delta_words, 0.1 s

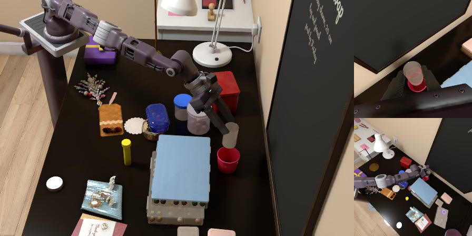R 176 1083 1100, 60 73 -33, -48 -1 -88, 42. Camera 1278, 1 69 72, 100 -1 0

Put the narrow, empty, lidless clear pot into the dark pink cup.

R right 9 down 30 near 2 tipaway 0 close 3
